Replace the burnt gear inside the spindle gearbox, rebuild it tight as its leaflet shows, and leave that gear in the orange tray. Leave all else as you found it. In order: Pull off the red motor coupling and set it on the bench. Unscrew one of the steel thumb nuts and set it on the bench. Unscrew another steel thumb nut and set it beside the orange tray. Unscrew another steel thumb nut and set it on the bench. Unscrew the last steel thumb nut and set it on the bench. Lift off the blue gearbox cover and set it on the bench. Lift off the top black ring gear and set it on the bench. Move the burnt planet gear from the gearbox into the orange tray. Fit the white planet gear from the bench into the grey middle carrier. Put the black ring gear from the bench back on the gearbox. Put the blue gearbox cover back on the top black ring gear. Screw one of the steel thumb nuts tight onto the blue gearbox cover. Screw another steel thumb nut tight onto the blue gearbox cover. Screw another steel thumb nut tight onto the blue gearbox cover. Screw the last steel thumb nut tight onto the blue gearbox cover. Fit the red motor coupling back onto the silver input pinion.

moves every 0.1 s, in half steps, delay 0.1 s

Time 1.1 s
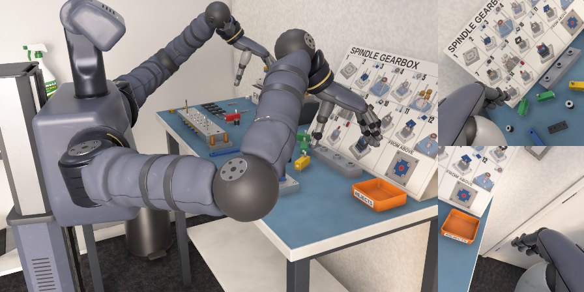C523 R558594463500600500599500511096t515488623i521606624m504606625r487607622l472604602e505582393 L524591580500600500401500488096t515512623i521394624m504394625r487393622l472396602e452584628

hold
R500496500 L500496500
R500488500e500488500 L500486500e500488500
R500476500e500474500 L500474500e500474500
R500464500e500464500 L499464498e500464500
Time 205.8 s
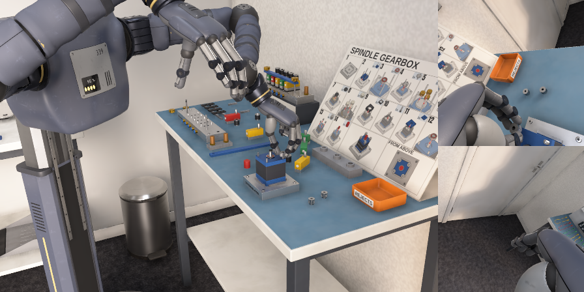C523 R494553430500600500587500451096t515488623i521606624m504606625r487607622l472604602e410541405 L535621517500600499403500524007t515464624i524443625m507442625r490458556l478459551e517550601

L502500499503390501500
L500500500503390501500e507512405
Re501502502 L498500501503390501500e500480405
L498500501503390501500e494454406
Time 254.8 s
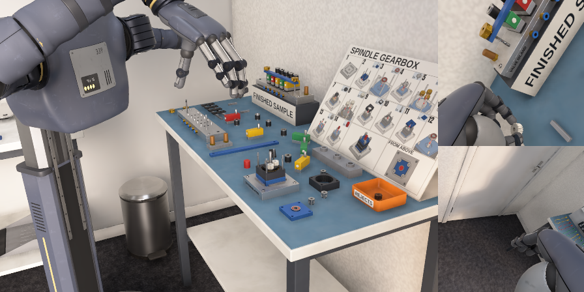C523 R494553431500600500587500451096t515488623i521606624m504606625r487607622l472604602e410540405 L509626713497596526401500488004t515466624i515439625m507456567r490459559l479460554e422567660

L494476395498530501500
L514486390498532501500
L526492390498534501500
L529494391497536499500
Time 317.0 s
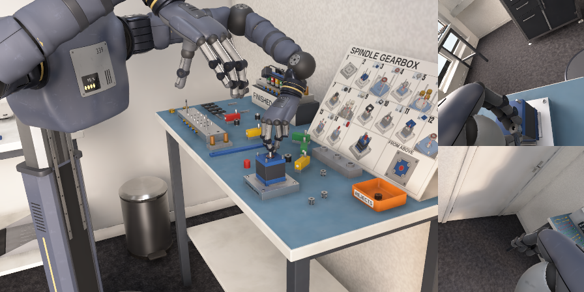C523 R494553431500600500587500451096t515488623i521606624m504606625r487607622l472604602e410540405 L531622528500600499574501567007t515465624i524443625m506442625r490457556l478458551e516550607

L499500498502610499500e520500400
L499500498502608499500
L497500499502608499500e505490418
L497500499502608499500
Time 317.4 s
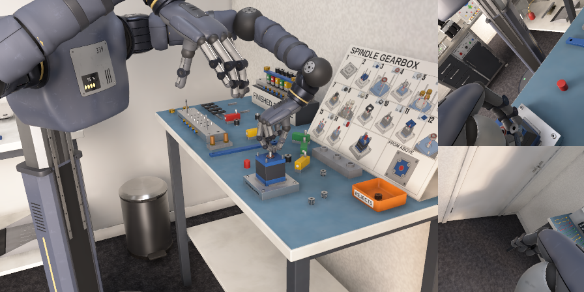C523 R494553430500600500587500451096t515488623i521606624m504606625r487607622l472604602e410539405 L531622527499600499600501490007t515465624i524443625m507443625r490457556l478458551e520551587

L500498500502608496500
L500498500501586497500e498482462
L498498501501554497500
L498500501501528497500
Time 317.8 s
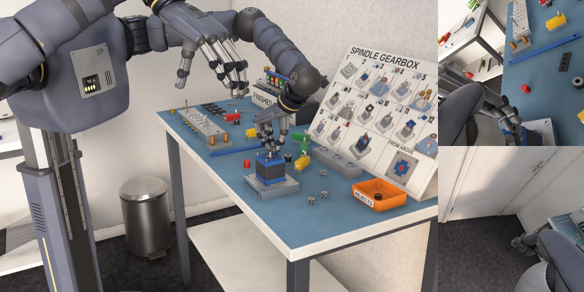C523 R494553430500600500587500451096t515488623i521606624m504606625r487607622l472604602e410540405 L531622527499600499566500425007t515465624i524443626m507443625r490457556l478458551e520549575

hold
hold
Lt498489496m500503498
Lt498491497m500502499
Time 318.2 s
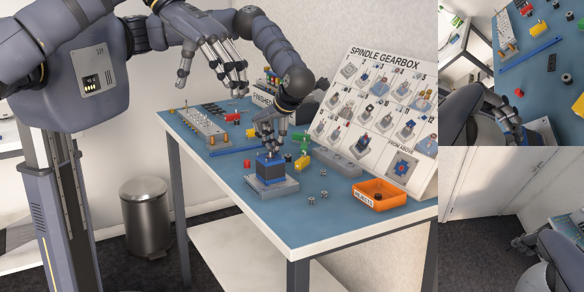C523 R494553430500600500587500451096t515488623i521606624m504606625r487607622l472604602e410540405 L530622527499600499556500417007t516465624i524443626m507443625r490457556l478458551e520548574

L500498500t499496499i499502500m500501500
L500496500501496497500t500501500i500499500m500499500
L498494501501484497500t500502500i500498500m500499500
L501494502501468497500t500503500i500497500m500497500
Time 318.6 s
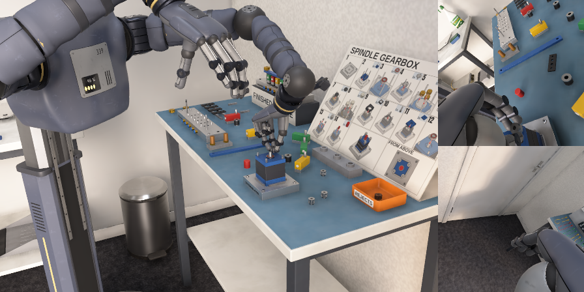C523 R494553430500600500587500451096t515488623i521606624m504606625r487607622l472604602e410540405 L530622527499600500557500418008t515465624i524442626m507442626r490457556l478458551e520548574

L501496502502440499500t500503500i500497500m500496500
L501498502502412499500e501506537
L502500503499396498500t500501500i500498500r500501502l500501501
L502498503499392498500i499499499r500502504l501502505e497504574
